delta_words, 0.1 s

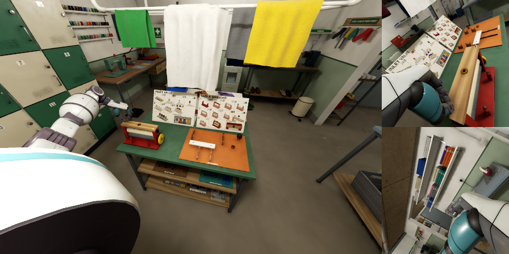R 646 339 -165, 25 -15 96, 97 -3 -25, 119, tips 21 -14 152, 30 130 154, 6 130 155. L -495 560 791, 0 100 0, -87 0 -49, 3, tips 31 -49 151, 30 -68 152, 5 -77 154. Base. Head 37 39. Camera 749, 0 63 78, 100 0 0

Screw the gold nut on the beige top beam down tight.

R left 2 up 1 away 1 tipaway 0t500500500 L left 5 up 2 away 4 cw 1 close 3t494478490i499511496m502512496 B500500500 E499500
